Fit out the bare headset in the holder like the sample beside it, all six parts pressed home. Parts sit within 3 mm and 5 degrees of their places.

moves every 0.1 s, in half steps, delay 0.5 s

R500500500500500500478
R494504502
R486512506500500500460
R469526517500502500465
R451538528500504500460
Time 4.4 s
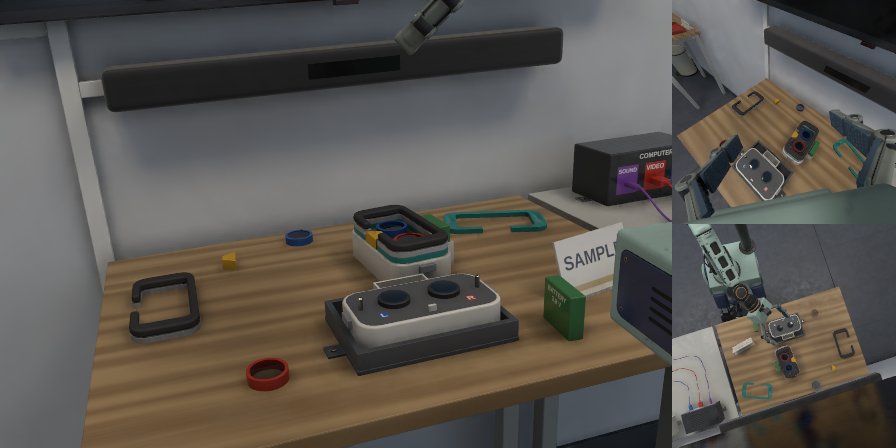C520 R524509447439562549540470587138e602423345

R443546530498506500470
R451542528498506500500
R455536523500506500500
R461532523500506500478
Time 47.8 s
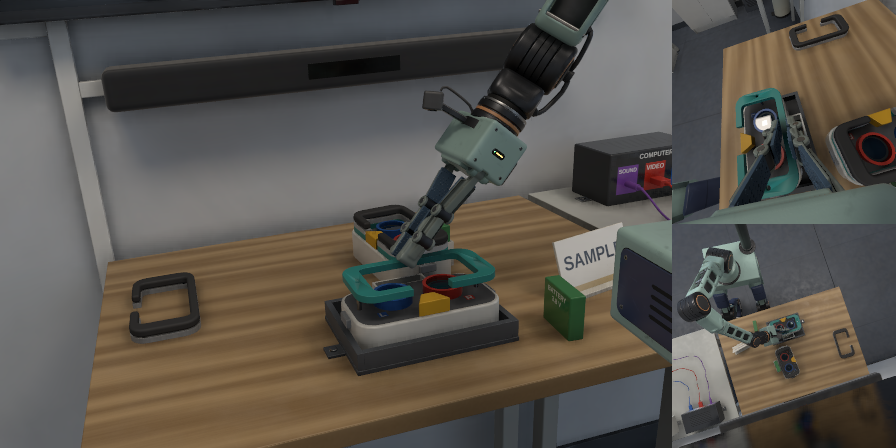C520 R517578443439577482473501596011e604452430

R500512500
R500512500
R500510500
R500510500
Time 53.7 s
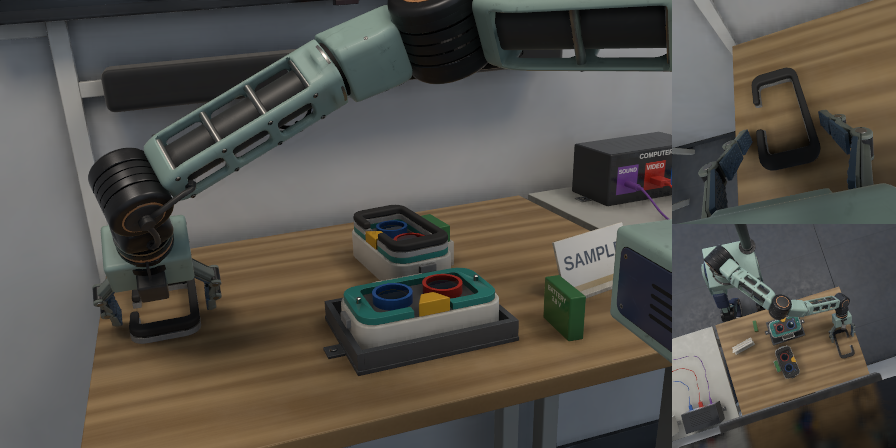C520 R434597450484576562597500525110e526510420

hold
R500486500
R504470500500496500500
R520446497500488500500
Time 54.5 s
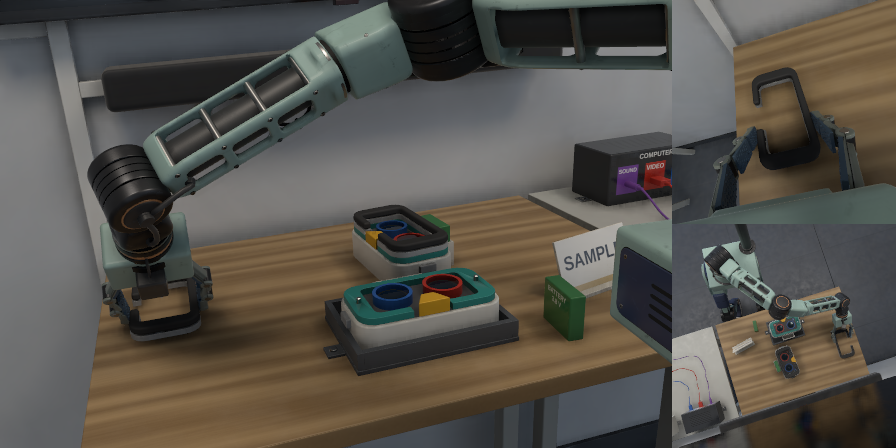C520 R434595450483576562597500526091e526509420

R606456483498446498500
R606470483498444498500
R606478483500440498500
R606482483500438500500e660448509
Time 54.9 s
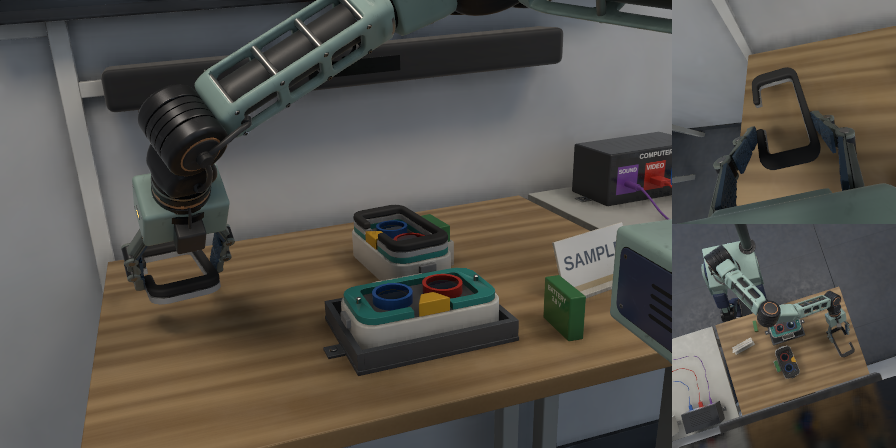C520 R444581448471576558589500545091e539495431

R605484481498438500500e652450491
R605490481498440498500e629436468
R607496481498440498500e586408439
R609500481498442500500e527382413
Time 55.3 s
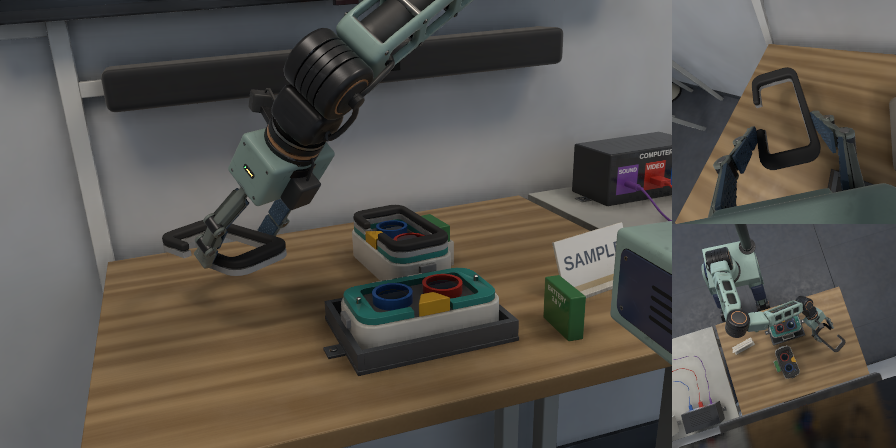C520 R466572445451576542564500577091e570479442

R608500483498446502500e477382407
R611502482500450500500e474416425
R608508485500458498500e493456456
R598522483498470498500e514488486
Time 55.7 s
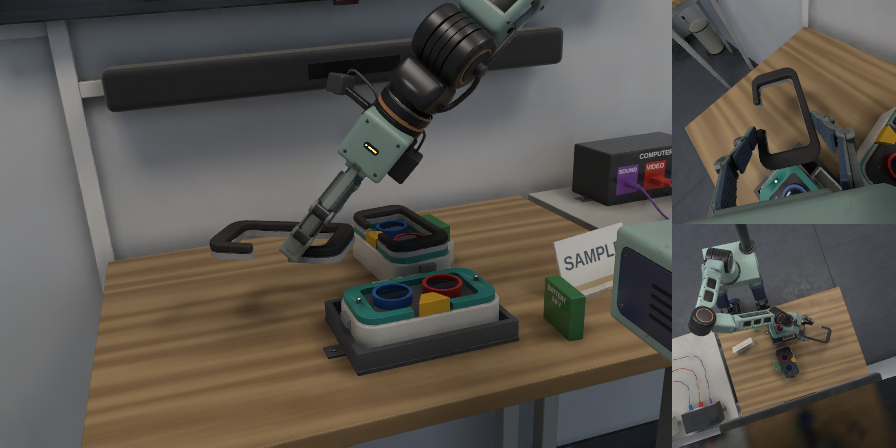C520 R489570441438577515524499597091e601467441

R578528486498482498500
R548530492500490500500
R522526497
R508516500
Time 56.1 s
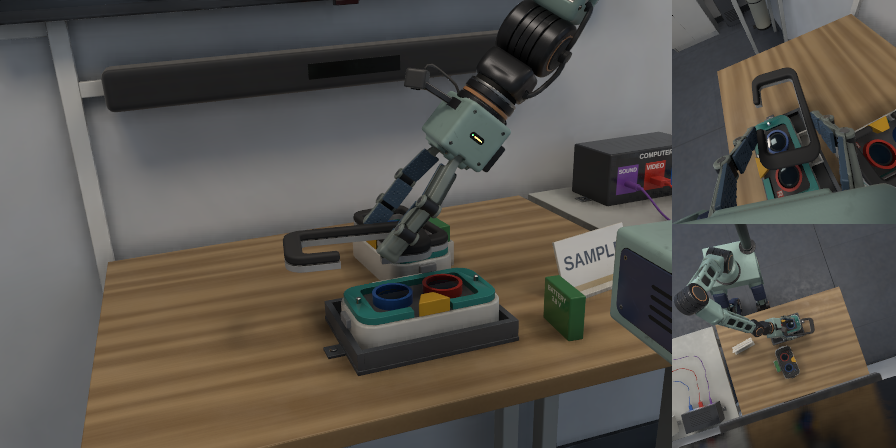C520 R513570438436576491485499599091e604446424

R502506500500500498500
hold
hold
hold
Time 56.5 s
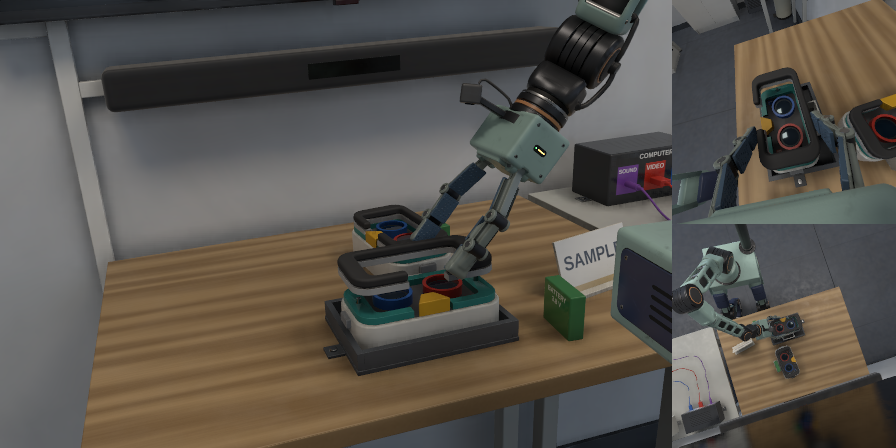C520 R527576435438576483473500596091e609446424

R500504500
R502508502502500502500
R502510502
R502512500502500502500
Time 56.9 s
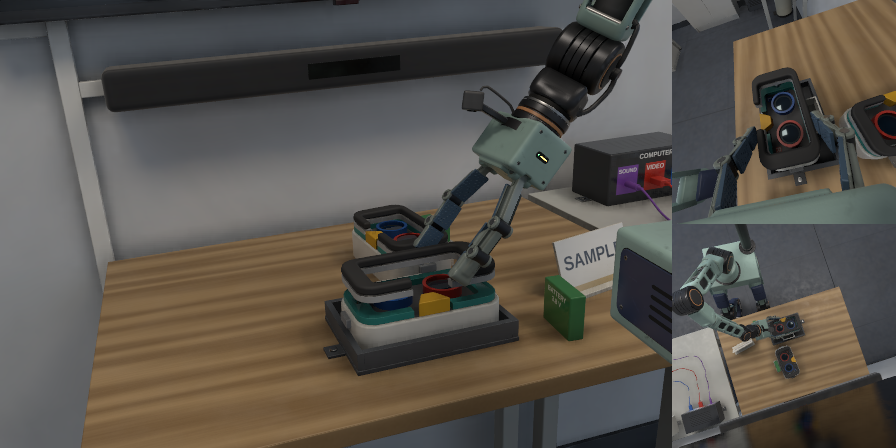C520 R528577435438577483473500596091e609448425

R500512500
R500512500
R500510500
R500512500
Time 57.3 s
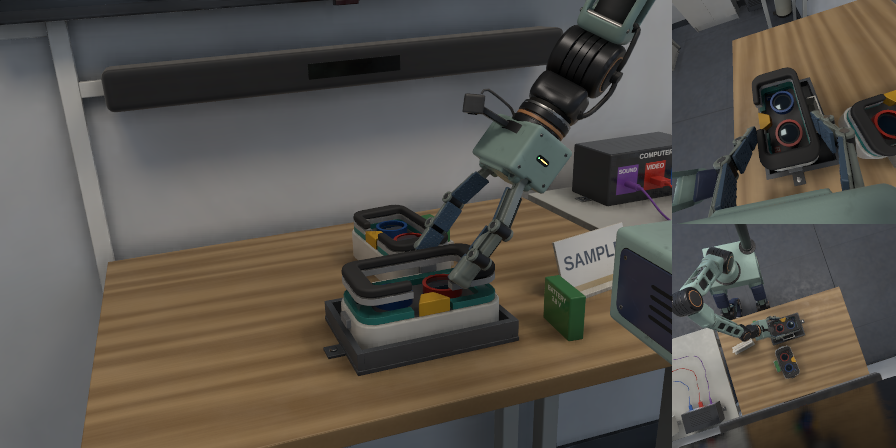C520 R528578436438577483473499596091e610449426

R500512500
R500500500
hold
hold
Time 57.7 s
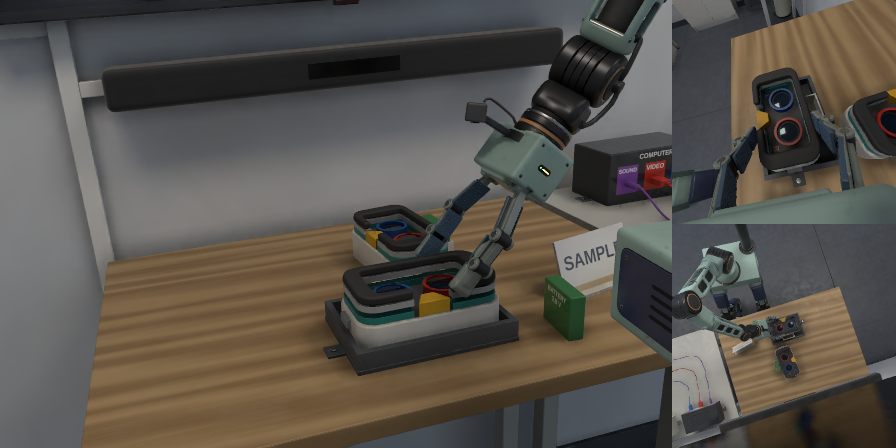C520 R528581435438576484473498596091e612451428

hold
hold
hold
hold
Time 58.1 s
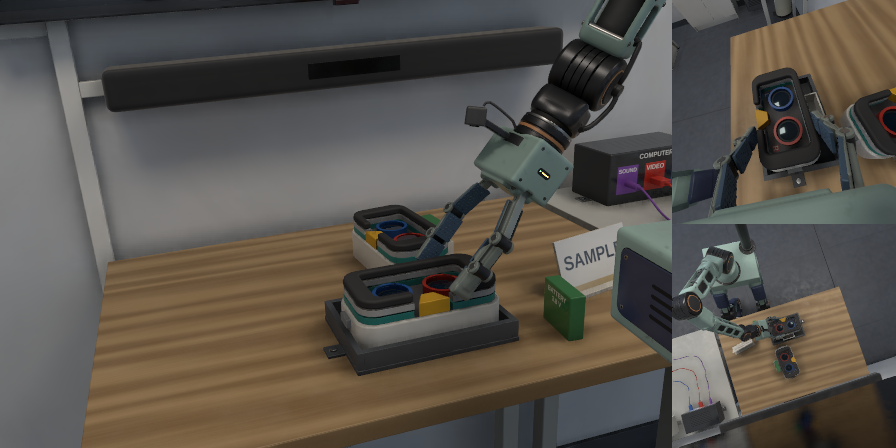C520 R528582435438576484473498596091e612452429

R500504502
R500508502
R500512500
R500518500
R500522500
R500526500
R500530500
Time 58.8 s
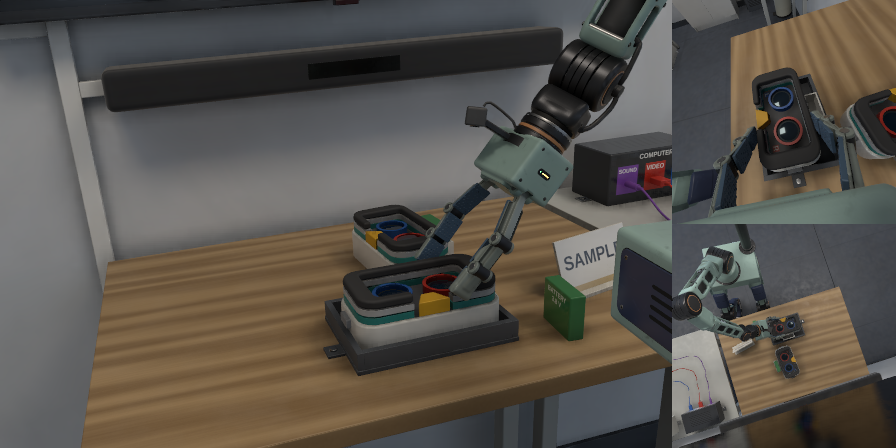C520 R528582435437576483473499596091e612453429

R500534500
R498538500
R498498502500500496500
hold
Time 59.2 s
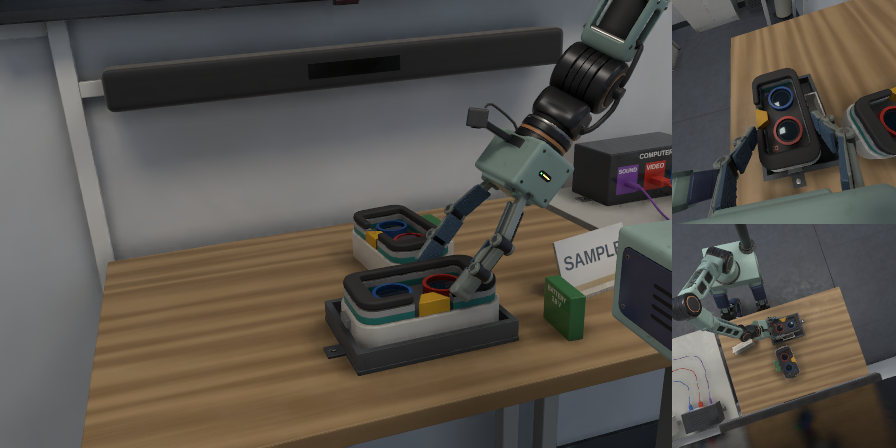C520 R528582435437576483473498596091e613453430

hold
hold
hold
hold
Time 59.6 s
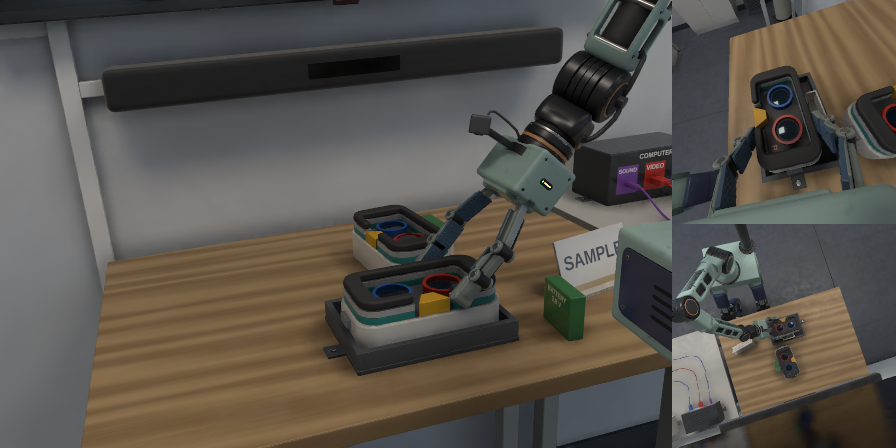C520 R528584435436575484473498596092e615457431

R500500500500500500500
hold
hold
hold
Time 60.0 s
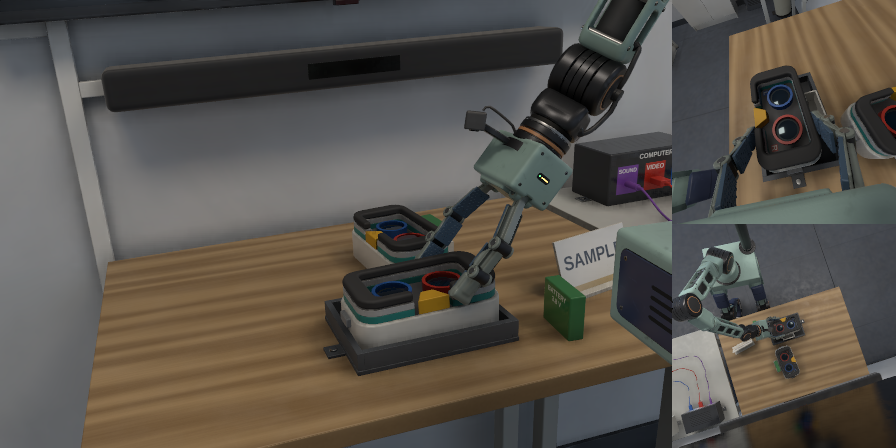C520 R528583435438576484473499596091e613454430

R500498500500500502510
R500498500500500502508
R502500500500500500500
hold
R500496500
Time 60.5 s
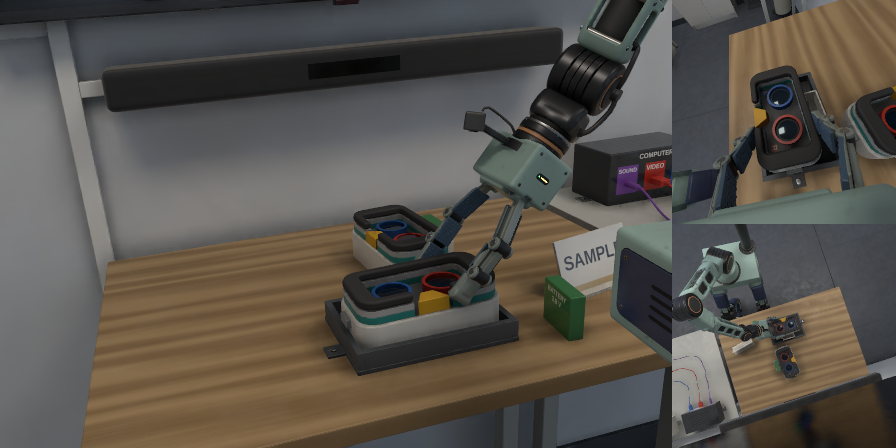C520 R528583435438577484473499596091e612454430

R500486500
R502474500
R508462500
R524456495500502498489
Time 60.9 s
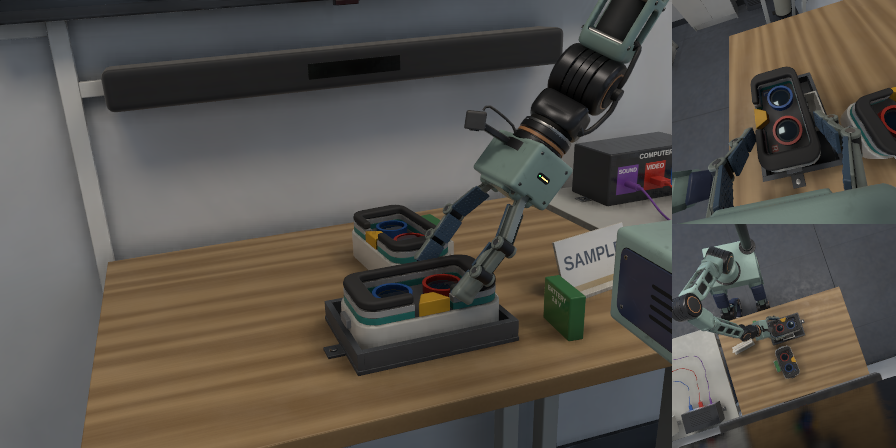C520 R528583435438576484473498596099e613454430

R552458490500504496500
R574466490500506496500
R586482487500508494500
R590498485500508492500
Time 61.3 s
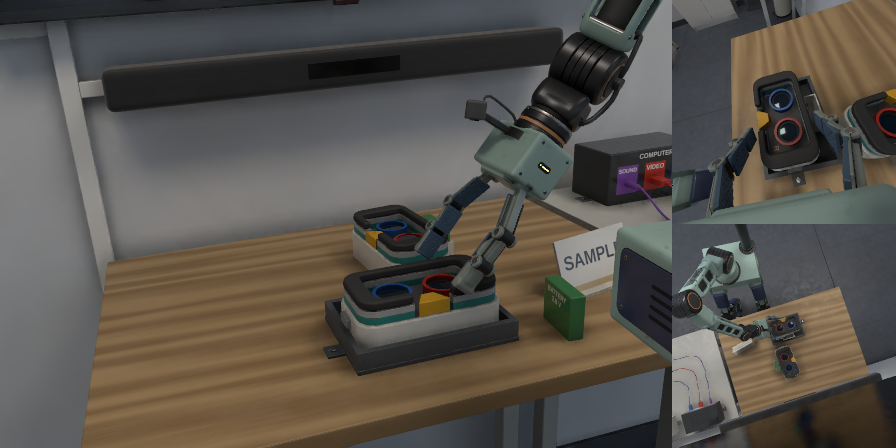C520 R528579435438576484473498596099e612451427

R590514485500506492500
R582528487500506494500
R564538490
R542540493498502496500
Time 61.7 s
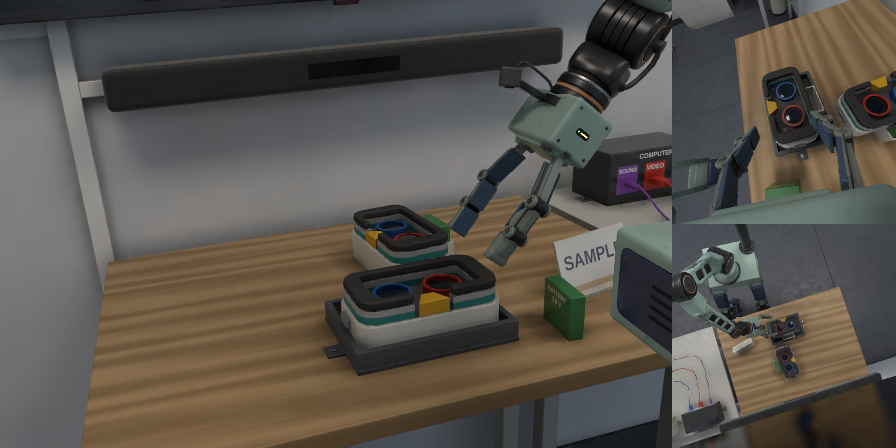C520 R541571434439578487477499597088e613440415

R520536497
R506526498
hold
R500502500
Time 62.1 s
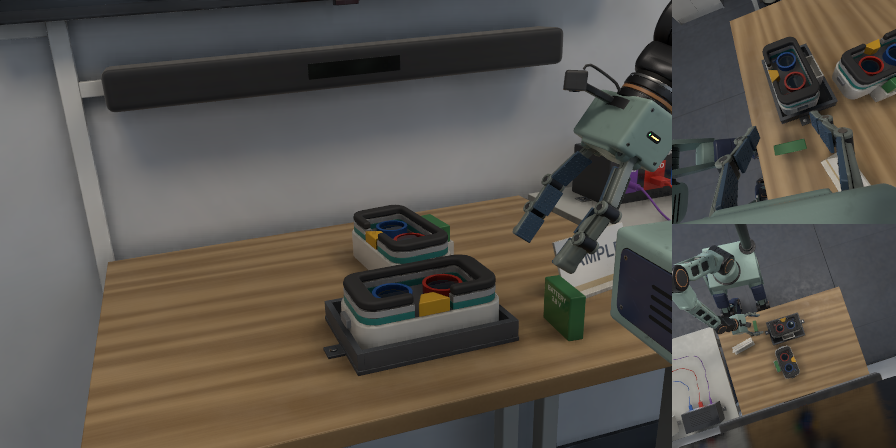C520 R559574431442581490482499598088e619437408

hold
hold
R500498500500488500500
R500496500500474500500
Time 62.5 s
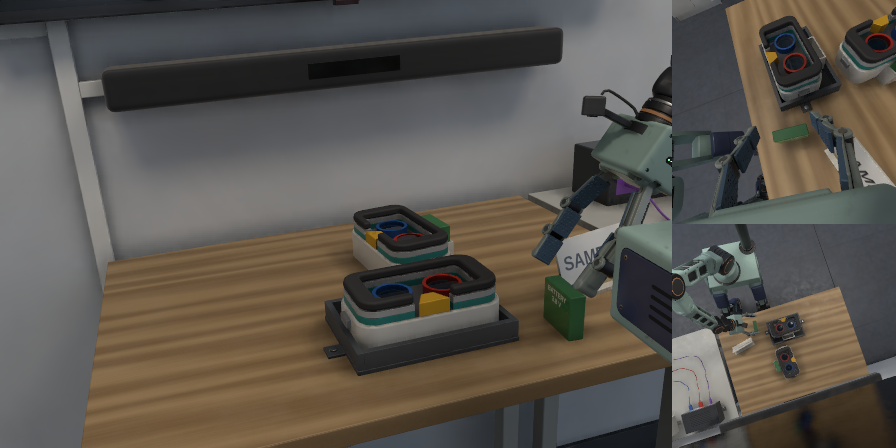C520 R563581430443582490483500598088e624442413

R500496502500458500500
R500498502500448500500
R500500502500442500500
R500500500500442500500
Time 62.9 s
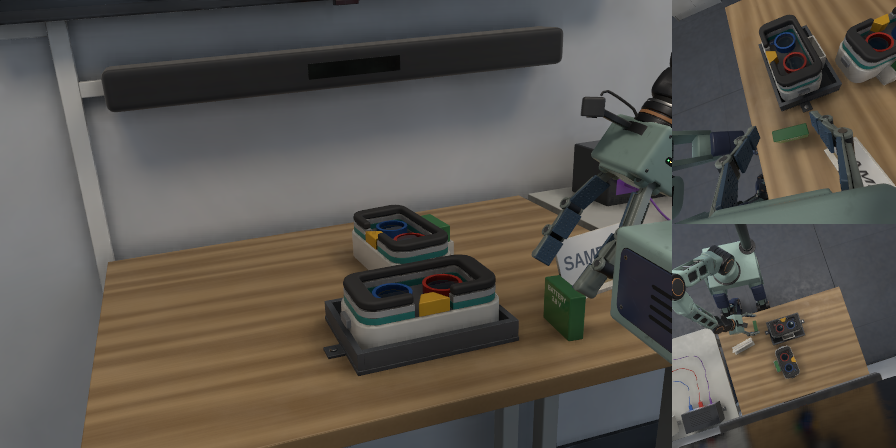C520 R563581430444582489482500598088e624442413

R502500500500442500500
R500500502500442500500
R500500502500442500500e465518525
R500500502500442498500
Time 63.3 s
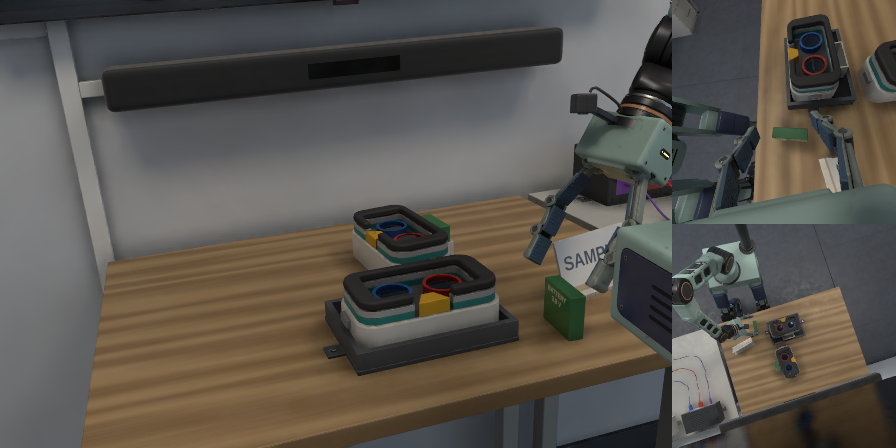C520 R563580430450582472451500587088e617443417

R500498502500442498500
R498498502500442500500
R498500500500442500500
R500500500500442500500
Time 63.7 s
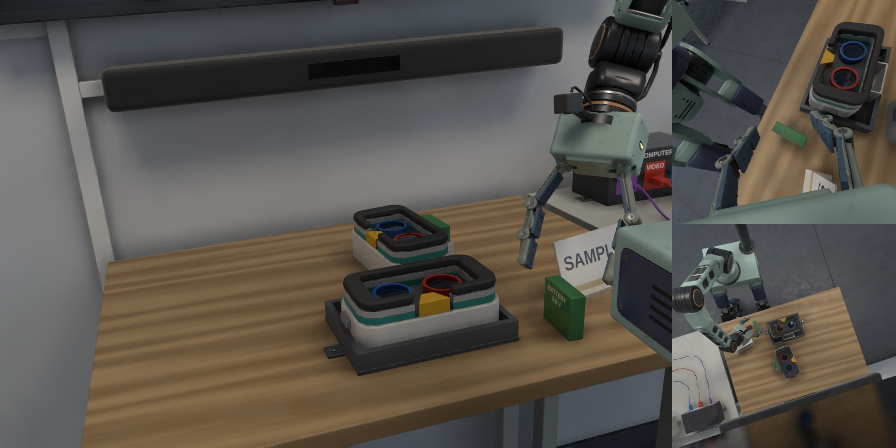C520 R563580431467582453418500558088e608446424

R498500500500444500500
R500498502500442500500
R500500502500442500500e462510505
R498500500500442500500
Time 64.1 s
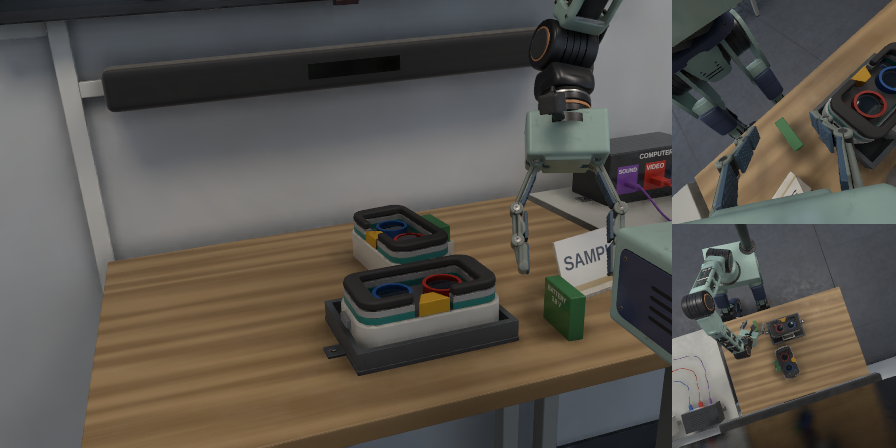C520 R563580431490582444402500517088e600450428

R498500500500442500500
R498498500500444500500
R500498500500444500500
R500498502500442500500
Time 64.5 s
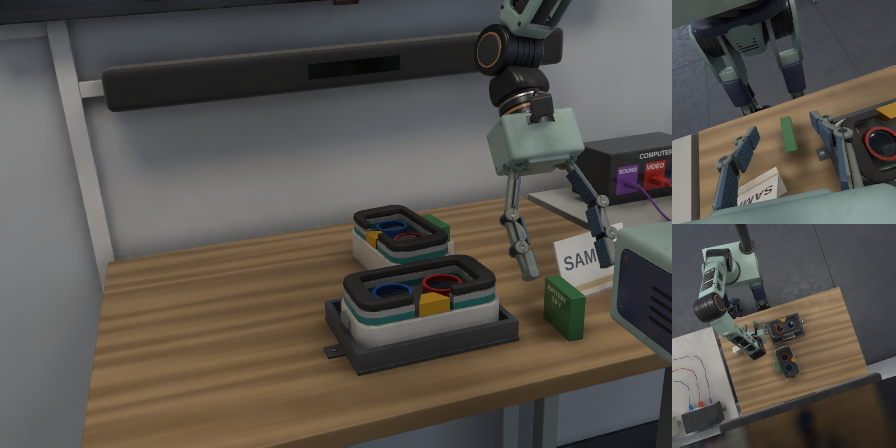C520 R562580431515582445403500474088e590453431

R498500500500442500500
R498500500500444500500
R500500500500442500500
R500500502500442500500e477490483
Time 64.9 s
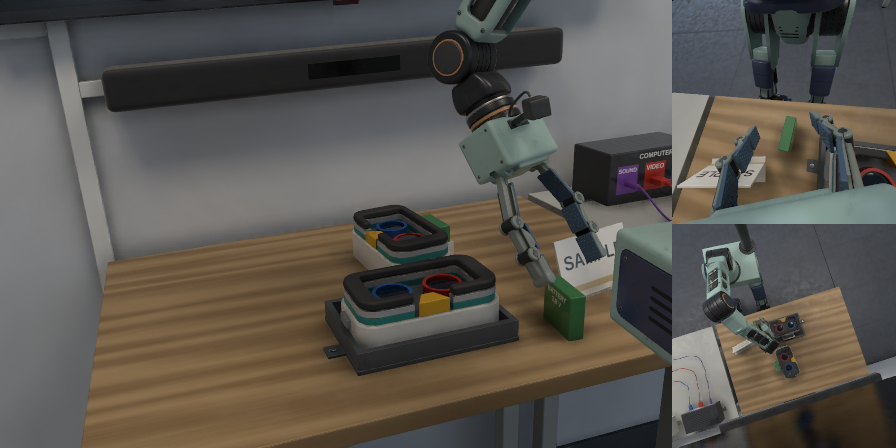C520 R562580431537582456423500436088e582453430

R498500500500442500500
R498500500500444500500
R498500500500446500500
R500502502500454500500
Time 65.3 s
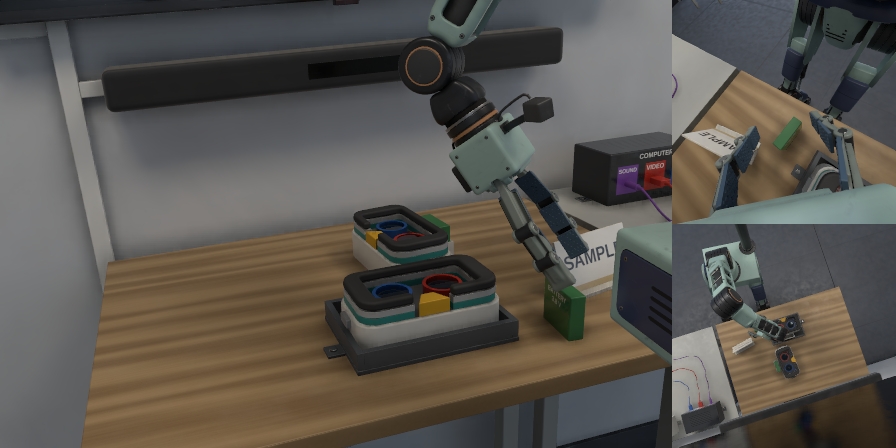C520 R562580431552582476458500409088e574452427

R500506504500474500500
R502512504
R502510504
R500504502500500500500
